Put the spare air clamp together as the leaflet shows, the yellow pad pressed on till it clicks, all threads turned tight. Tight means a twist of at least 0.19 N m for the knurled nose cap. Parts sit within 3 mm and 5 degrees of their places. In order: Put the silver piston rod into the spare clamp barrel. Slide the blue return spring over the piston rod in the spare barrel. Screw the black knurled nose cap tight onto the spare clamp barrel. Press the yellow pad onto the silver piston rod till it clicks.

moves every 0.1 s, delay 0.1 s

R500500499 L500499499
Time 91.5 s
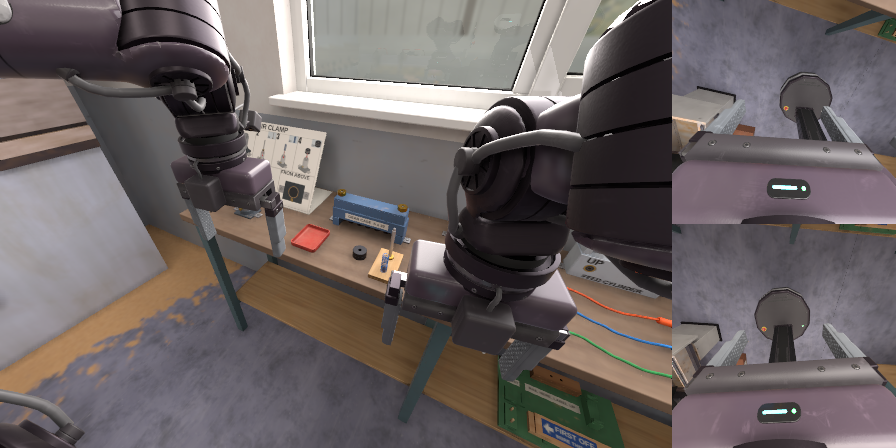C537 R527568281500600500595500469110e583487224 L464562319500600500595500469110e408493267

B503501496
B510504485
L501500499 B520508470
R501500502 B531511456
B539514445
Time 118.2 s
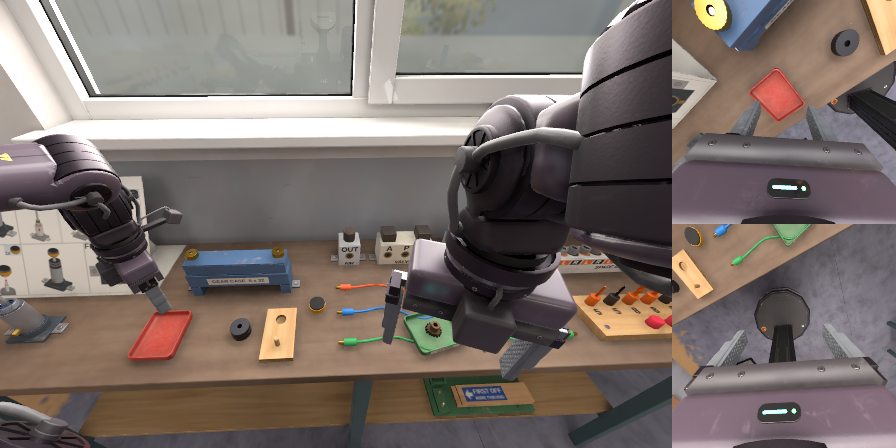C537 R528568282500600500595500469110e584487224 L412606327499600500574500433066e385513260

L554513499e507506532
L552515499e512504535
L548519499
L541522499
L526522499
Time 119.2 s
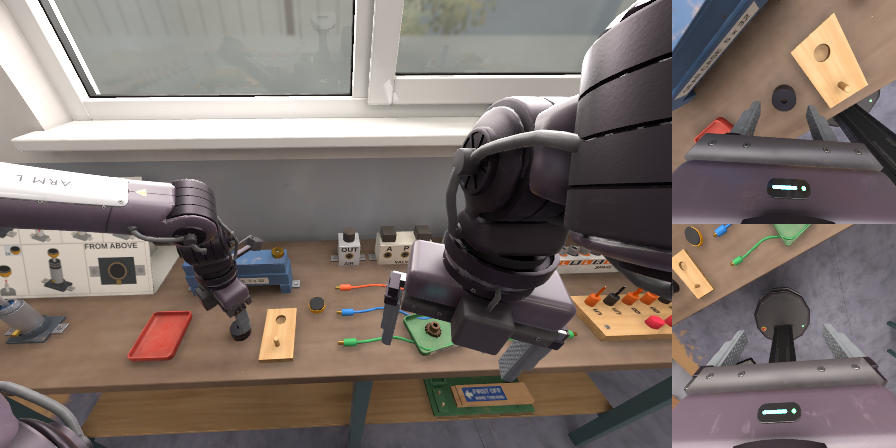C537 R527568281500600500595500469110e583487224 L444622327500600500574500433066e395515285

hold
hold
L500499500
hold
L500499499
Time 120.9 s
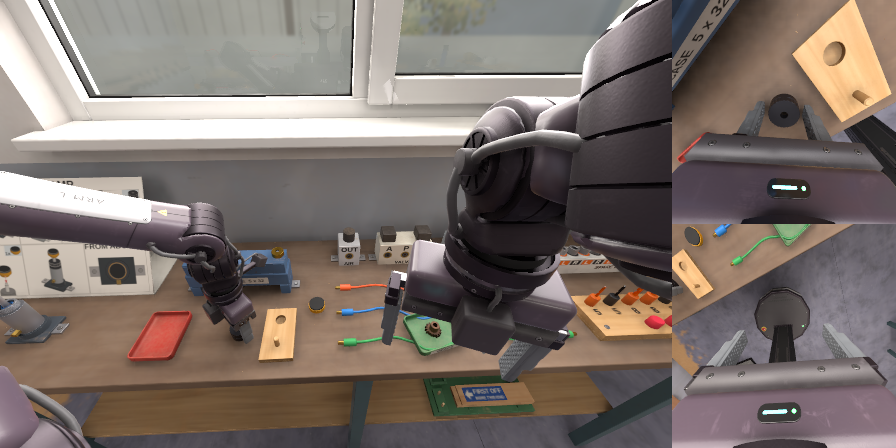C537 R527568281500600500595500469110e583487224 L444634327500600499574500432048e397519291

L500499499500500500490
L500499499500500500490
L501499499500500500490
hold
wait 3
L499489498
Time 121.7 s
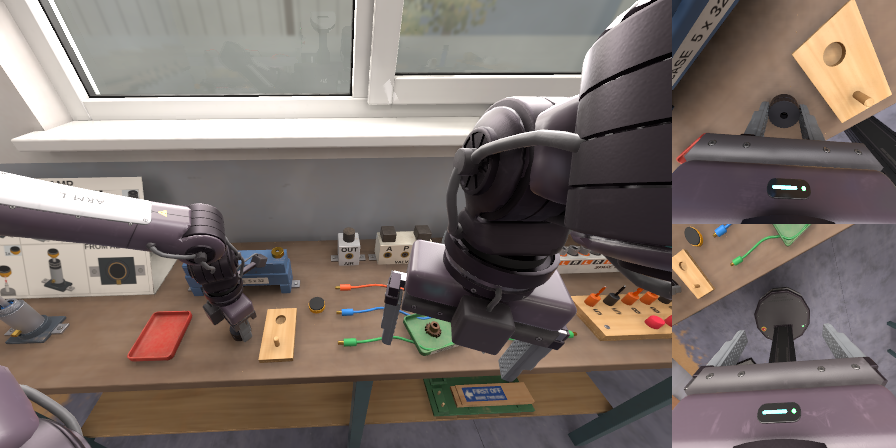C537 R527568281500600500595500469110e583487224 L444634327500600499574500432042e397519291

L495479499500499500500
L486473500500493500500
L477472500500487500500
L470473500500484500500e483499472
L465476500500482501500
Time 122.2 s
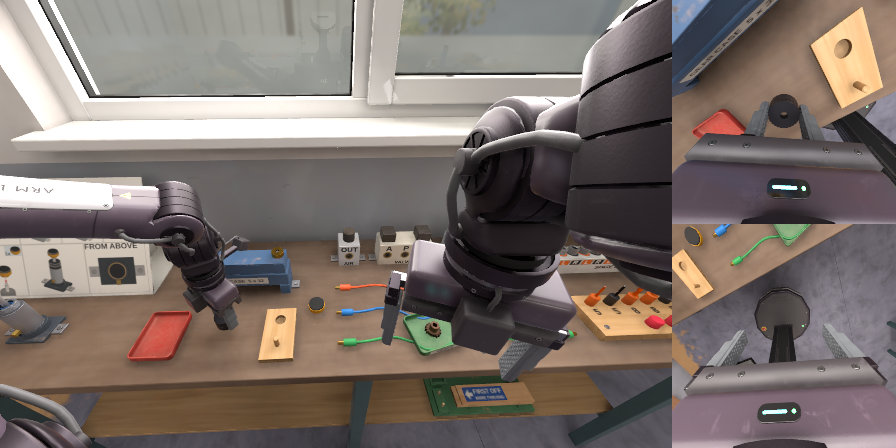C537 R527568281500600500595500469110e583487224 L437622327501600500582499442042e390518282

L463477500500482501500
L463478500500482501500
L462479500500481501500
L461480500500481500500e498492479
L460482500500482500500
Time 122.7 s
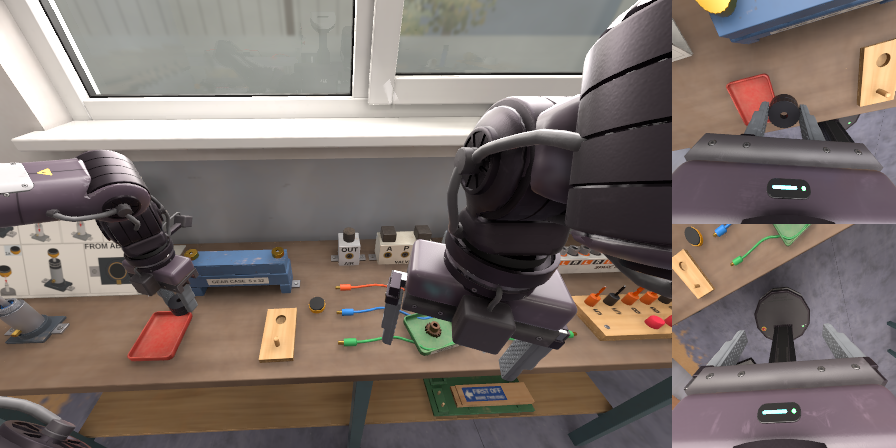C537 R527568281500600500595500469110e584487224 L416611328500600500597500474042e383518267

L460485500500482501500e505486484
L460487499500482501500e509483487
L459487499500482500500e506488490
L459487499500481500500
L458488499500481501500
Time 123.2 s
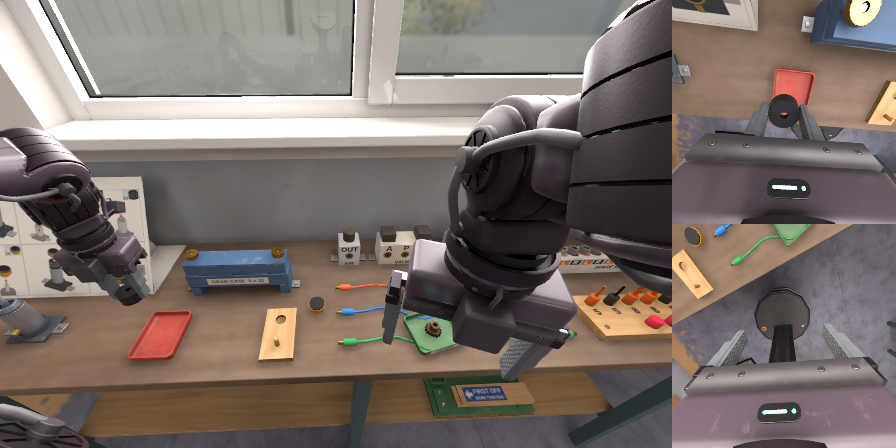C537 R528568282500600500595500469110e583487224 L394603329501600500600499509042e385511258

L459488499500482501500
L459487498500482500500
L459487498501482500500
L459488499500481501500e503497507
L459489499500481501500e508492513
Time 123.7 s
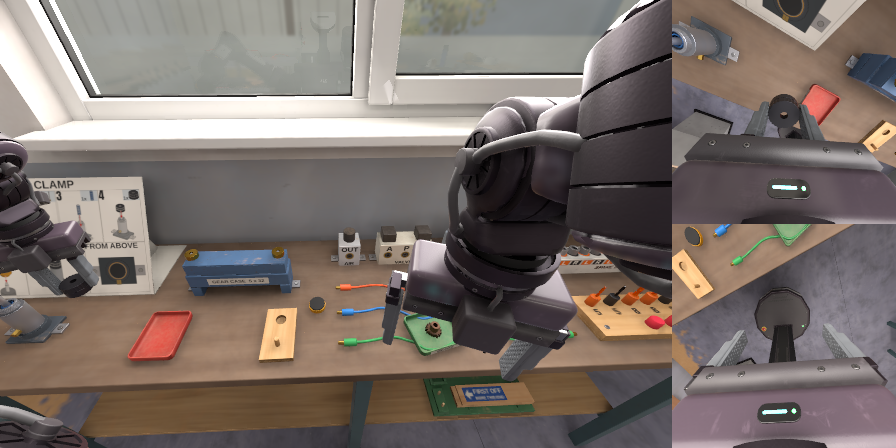C537 R528568282500600500595500469110e584487224 L371597329501600500590499543042e386511256

L459490499500482500500e508495515
L459493498500482500500e503502516
L459495498500482501500
L458498498500482501500
L458500499500482500500
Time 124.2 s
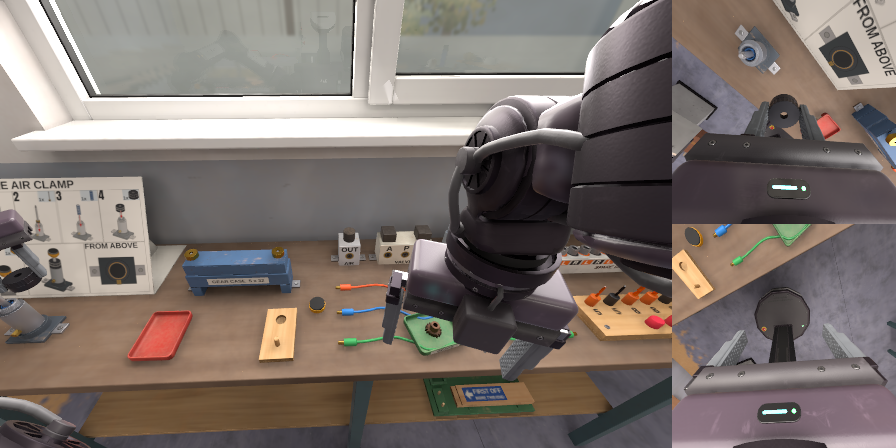C537 R528568282500600500595500469110e584487224 L348593329501600500570500572042e388510264

L460502498500483500500
L464503498501485501500
L473503498501488501500
L483502498500492501500
L493500498
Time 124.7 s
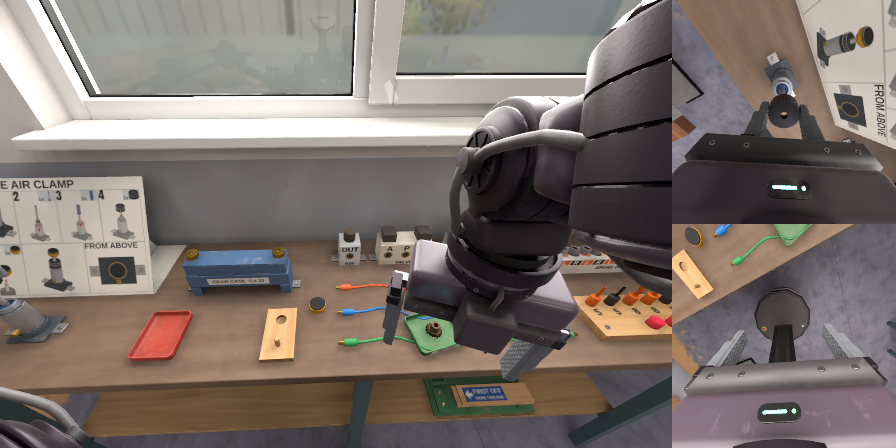C537 R528568281500600500595500469110e584487223 L329595328501600500547500588042e387519276

hold
hold
hold
hold
hold
L502499498
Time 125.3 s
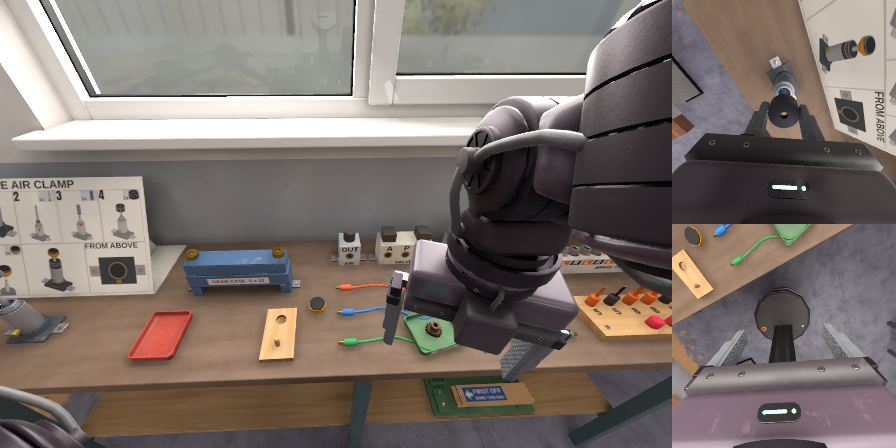C537 R528568281500600500595500469110e584487223 L328595329500600500546500589042e388520278

hold
hold
hold
L501505499
L501512499
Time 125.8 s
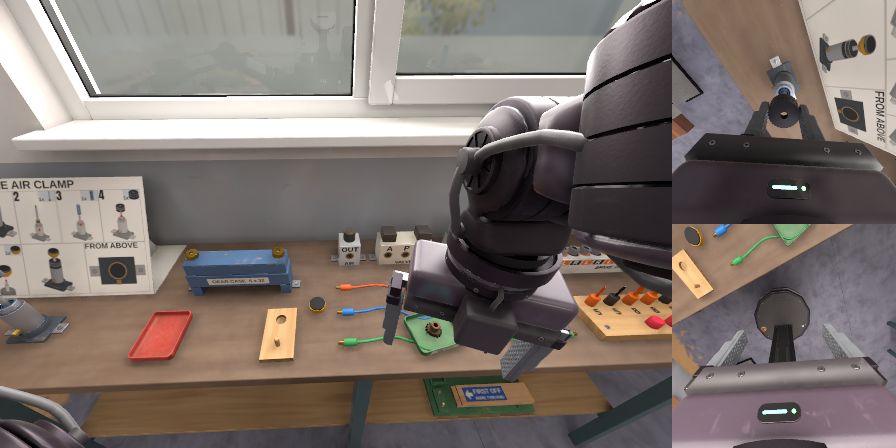C537 R528568281500600500595500469110e584487223 L328596328500600500546500589042e387520278

L501514499
L501511499
L501510499
L501510498
L501513498
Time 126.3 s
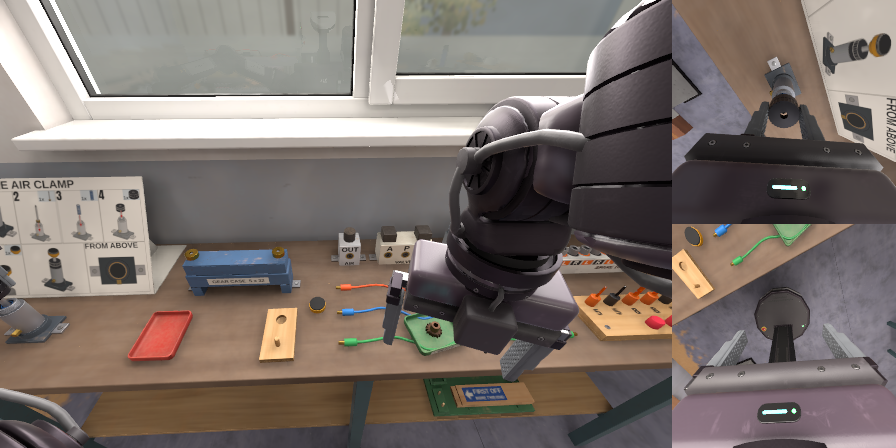C537 R528568281500600500595500469110e584487223 L328603329500600500546500589042e385523277

L501516498
L501516499
L501514499
L502508498
hold
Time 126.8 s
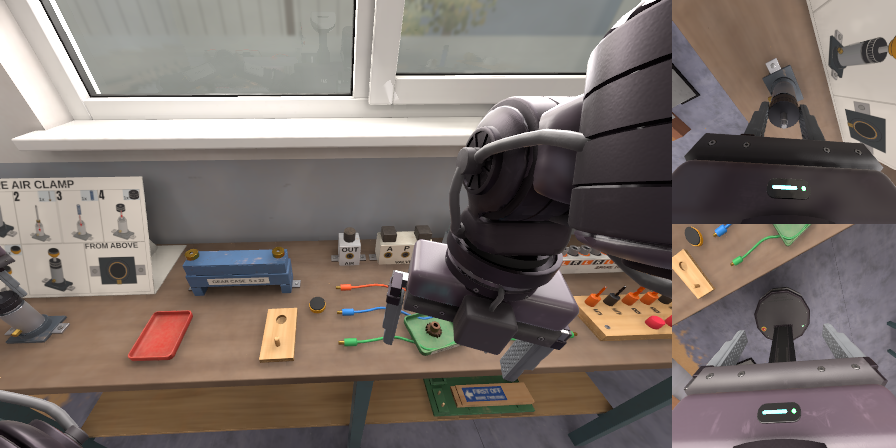C537 R528568281500600500595500469110e584487224 L327611329500600500546500589042e383527276

hold
L502502498500521500500
L502502499500542500500
L502502499500549500500e506489501
L502502499500550500500
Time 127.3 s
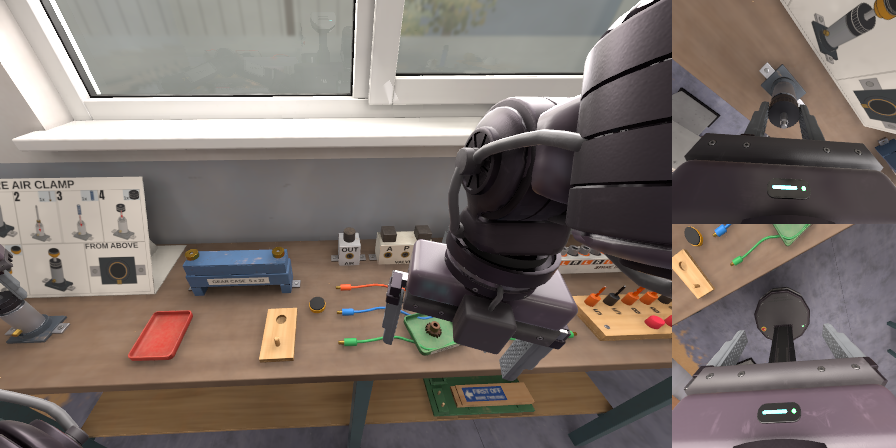C537 R528568282500600500595500469110e584487224 L327611329500600500577500564042e384526277

L502502499500550500500
L502502499500551500500
L502502499500550500500
L502502499501550500500
L502502499501551500500
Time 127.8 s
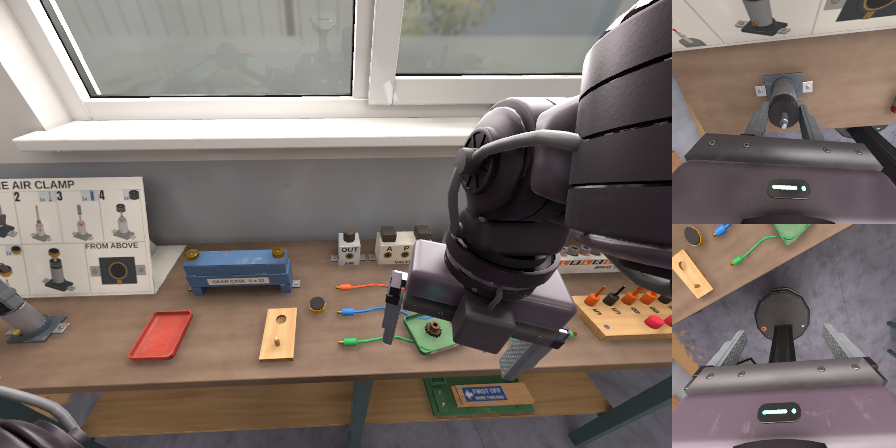C537 R528568282500600500595500469110e584487224 L327611329500600500597500477042e387520278

L502502499500551500500
L502502499500551500500e509493507
L502502499501550500500
L502502499501550500500
L502502499501551500500
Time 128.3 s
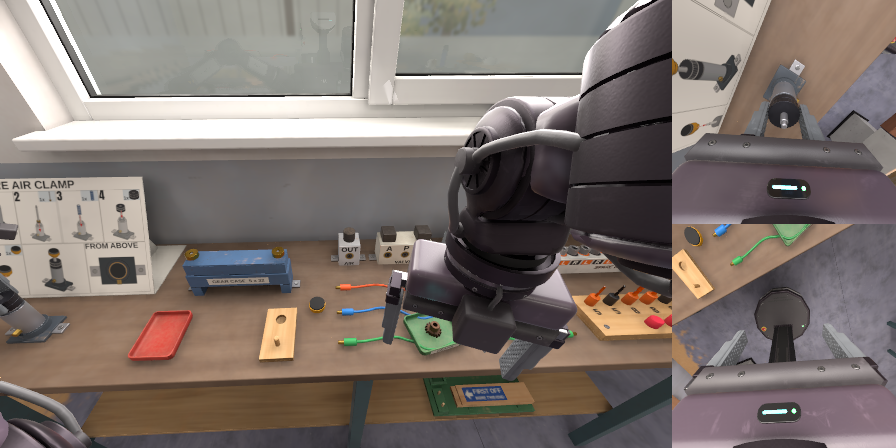C537 R528568282500600500595500469110e584487224 L327611329500600500539500408042e391515280

L502502499501551500500
L502502499501550500500
L502502499501550500500
L502502499501550500500
L502502499501551500500
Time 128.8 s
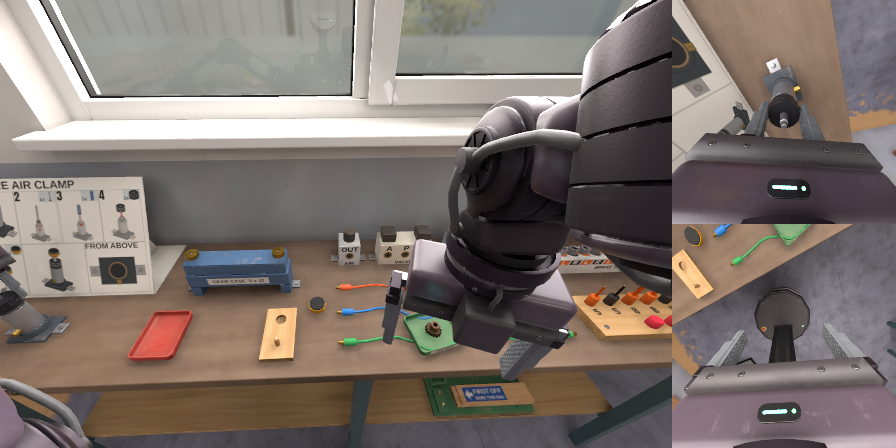C537 R528568282500600500595500469110e584487224 L327611329500600500448500414042e394514283

L502502499501551500500
L502502499501551500500
L502502499501550500500
L502502499501550499500
L502502499501551499500e500512510
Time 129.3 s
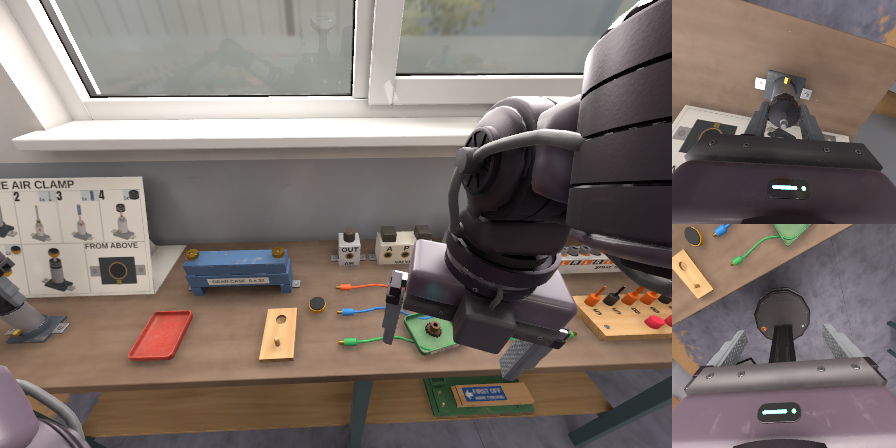C537 R528568282500600500595500469110e584487224 L327611329500600500400500491042e396516288

L502502499500551500500
L502502499500550500500
L502502499500550500500
L502502499500547500514
L502502499500530499500
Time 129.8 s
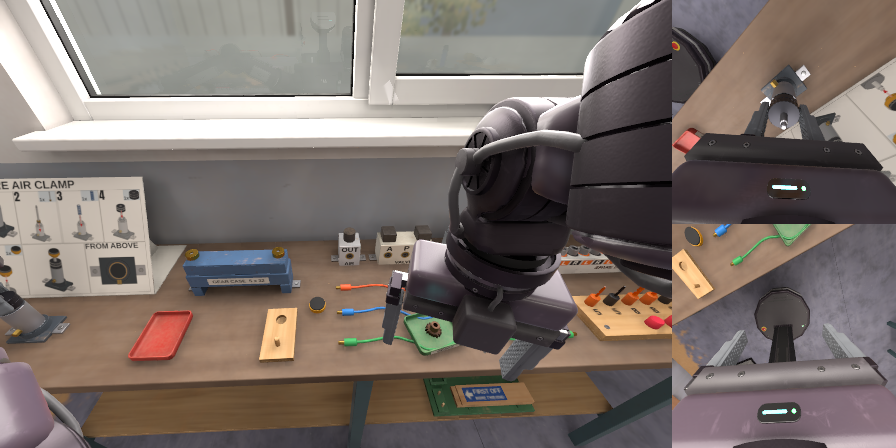C537 R528568282500600500595500469110e584487224 L327611329500600500434500575042e397521292

hold
L502501498500502500500
hold
L501498498
hold
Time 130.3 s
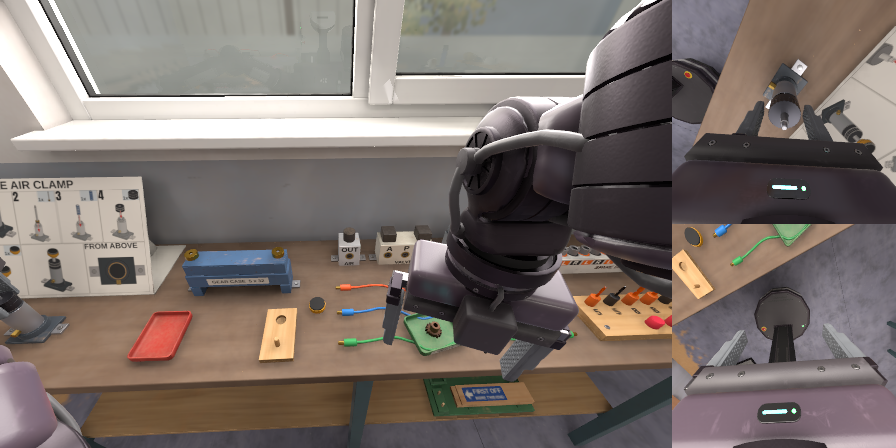C537 R528568281500600500595500469110e584487223 L328612328501600500448500585056e397523293

hold
hold
hold
L501498499500480500500
L501498499500460500500
L501498499500453500500
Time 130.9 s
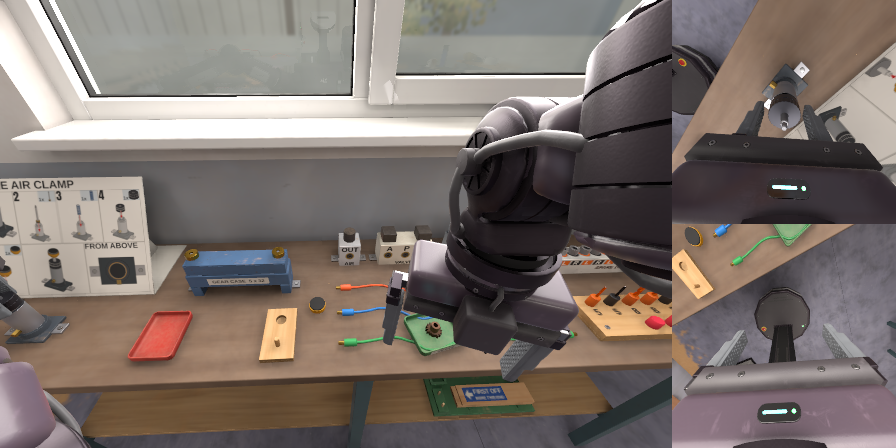C537 R528568281500600500595500469110e584487223 L328612329501600500431500573056e397522292

L501498498500452500500
L501498499500452500500
L501498499500453500500
L501498499500453500500
L501499499500453500500
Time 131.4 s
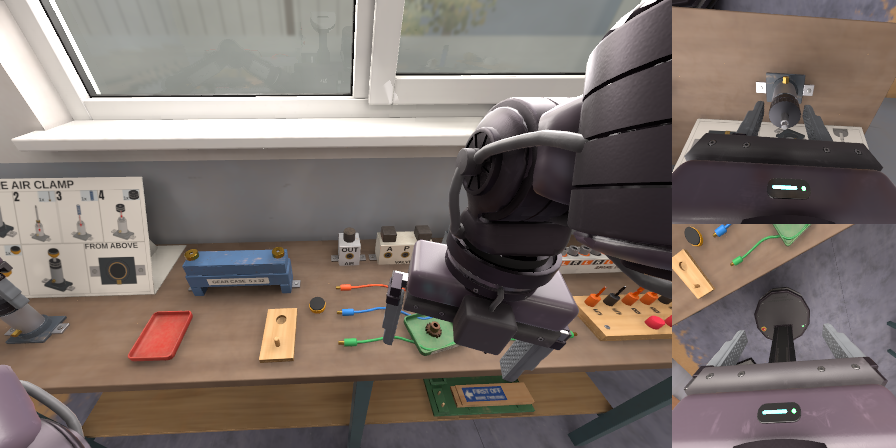C537 R528568281500600500595500469110e584487223 L328611329501600500400501491056e396517288

L500499499499453500500
L501499499499453500500
L501498499500452500500
L501498498500452500500
L501498498500453500500
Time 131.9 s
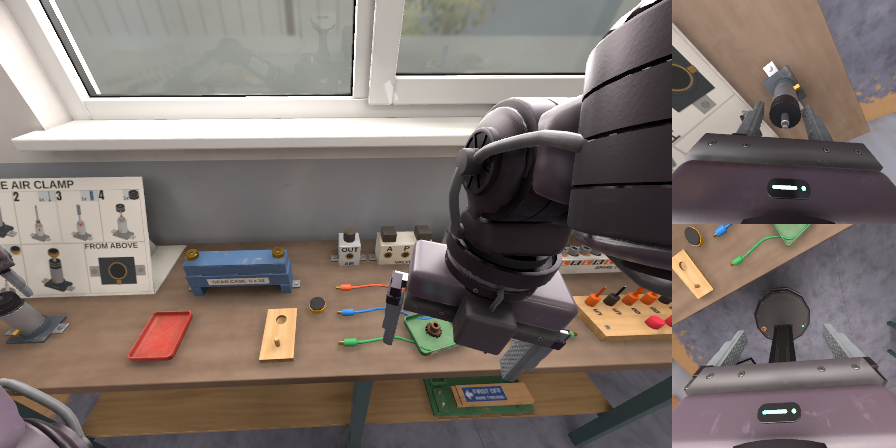C537 R528568281500600500595500469110e584487223 L328611329501600501446501416056e395514283

L500499498499453500500
L500499499499452500500
L501499499500453500500e497503498
L501498499500453500500
L500498498499452500500
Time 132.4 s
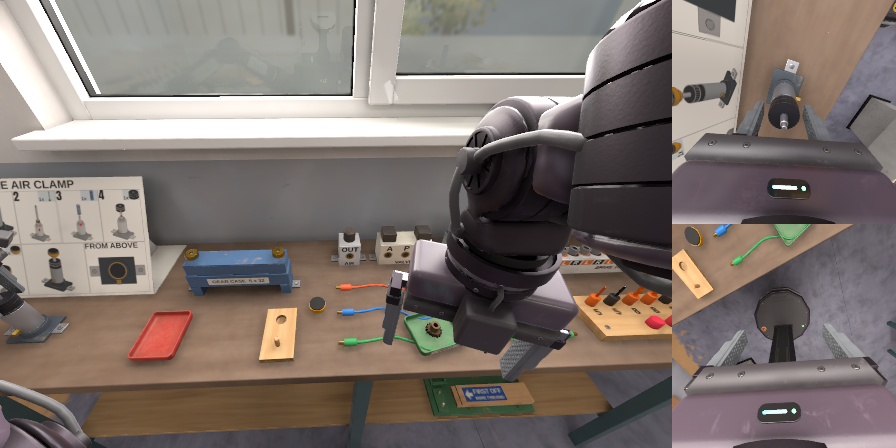C537 R528568281500600500595500469110e584487223 L328611329501600500533500406056e392514280

L500499499499452500500
L501499499500456500460
L501499499500469500460
L501499498500484500460
L501499498500494500500
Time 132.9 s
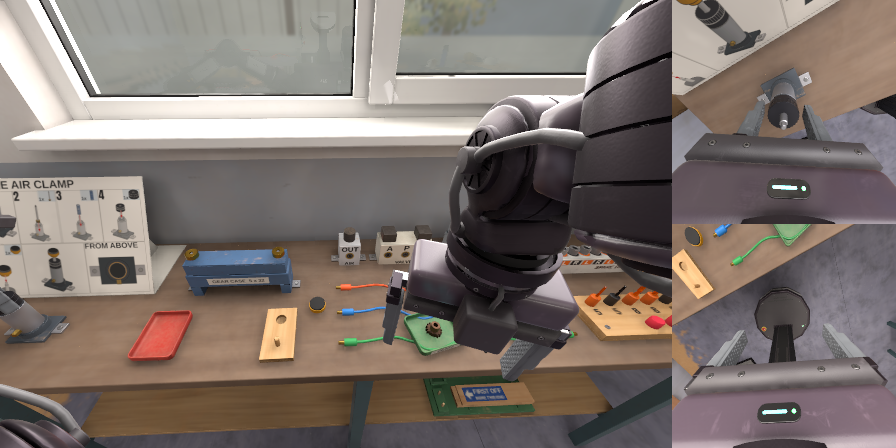C537 R528568281500600500595500469110e584487223 L328611329501600500588500453047e389517277

L502499498500499500460
L502499498500500500490
L502499498500500500490
L502499498500501500490
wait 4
L502499498500522500500
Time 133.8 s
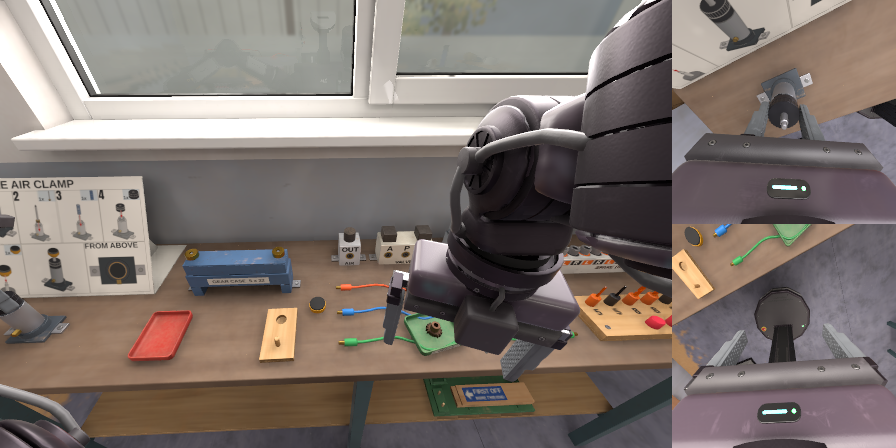C537 R528568281500600500595500469110e584487223 L328611329500600500590500456042e389517277

L502499498500544500500
L502499498500553500500
L502499498500554500500
L502499498500554500500
L501499499501553500500
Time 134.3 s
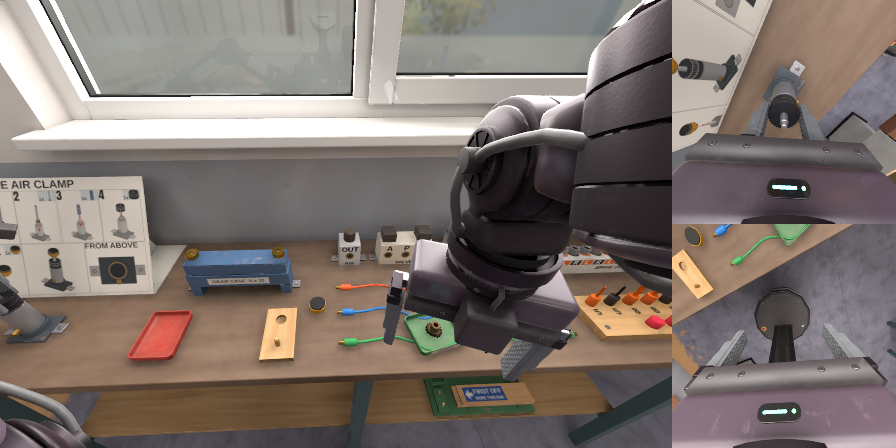C537 R528568281500600500595500469110e584487223 L328611329501600500539500408042e392515279

L501499499501553500500
L501499499501553501500
L501499499501552500500
L502499499501552500500
L502499499501552500500
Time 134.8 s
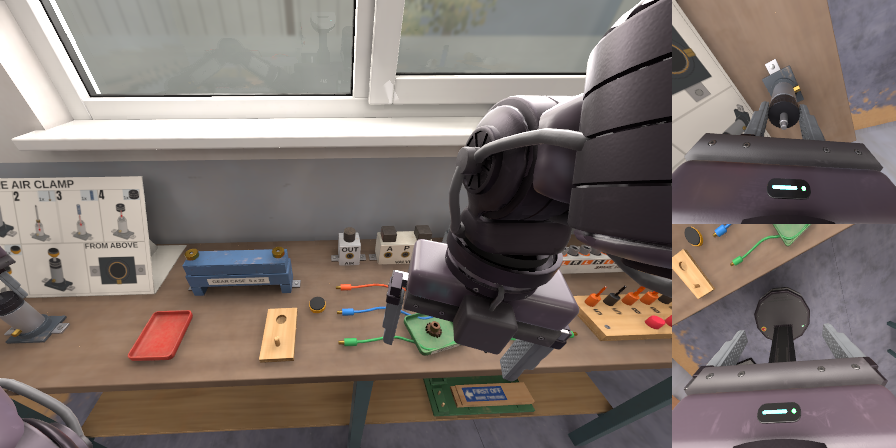C537 R528568281500600500595500469110e584487223 L328611329500600499444500417042e395514284

L502499499501552500500
L502499499501552500500
L502499500501552499500e500511510
L502499500501552499500
L502499500501552500500
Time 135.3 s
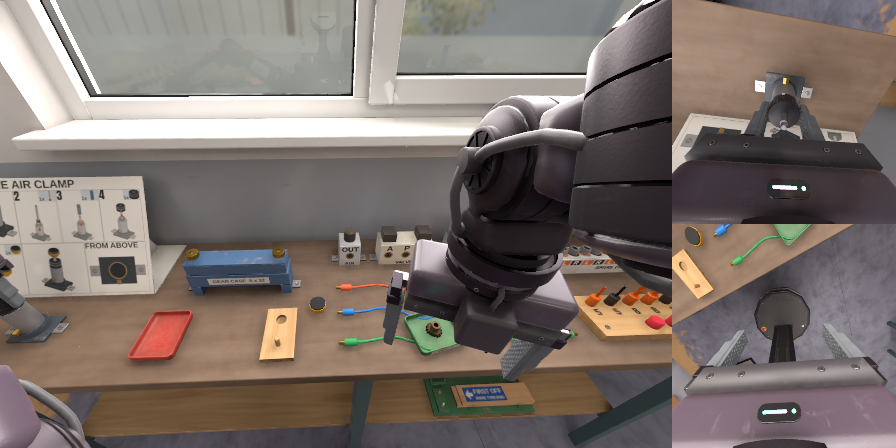C537 R528568281500600500595500469110e584487223 L328611329500600500400500501042e397517289

L502499500501552500500
L503499500501552499500
L503499499500552499500
L503499499501553500500
L503499499501552500500
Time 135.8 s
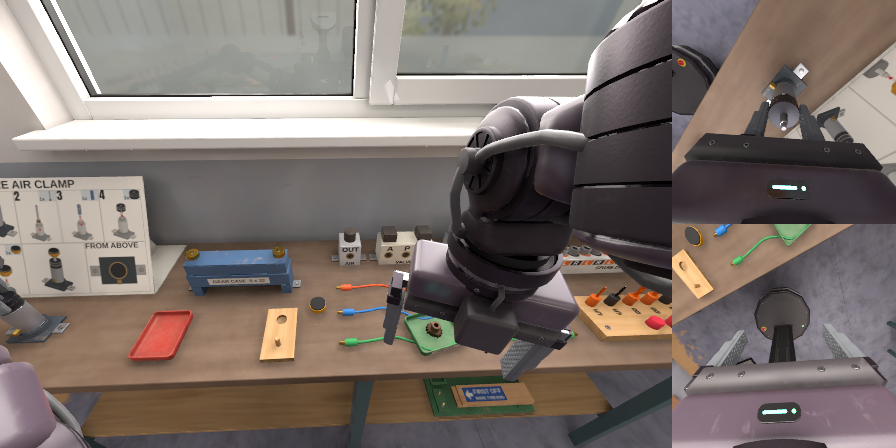C537 R528568281500600500595500469110e585487223 L328611329500600500446500584042e398522293

L503499499500552500500
L503499499500552500500
L503499499500548499514e496507499
L503499499500530499500
L503499499501511500500
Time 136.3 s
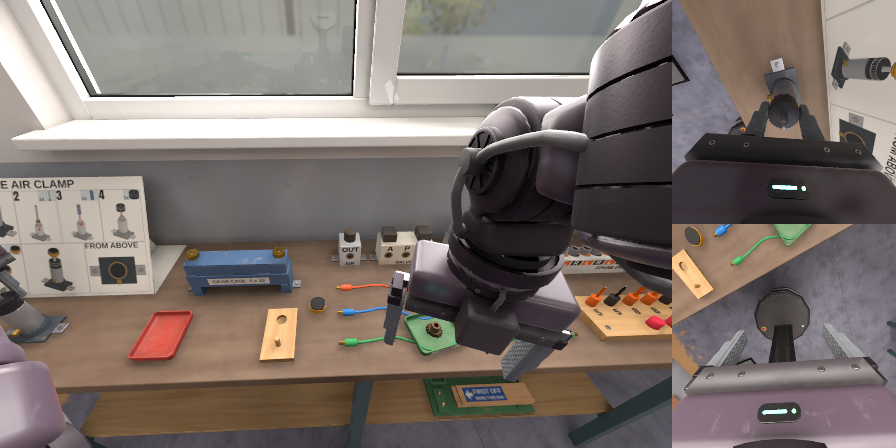C537 R528568281500600500595500469110e585487223 L328611329500600500538500592042e397527295

hold
hold
hold
hold
hold
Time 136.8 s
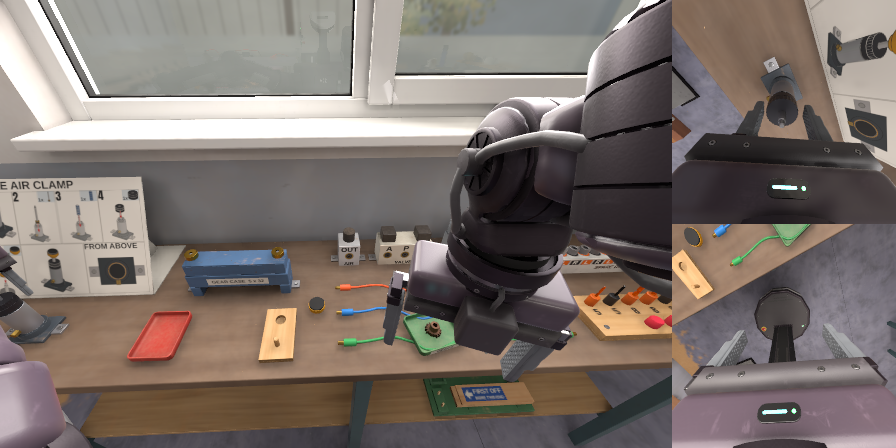C537 R528568281500600500595500469110e584487223 L328611329500600500547500588056e396527296

hold
L501498498500500500500
hold
L501499499500496500500
L501499499500478500500
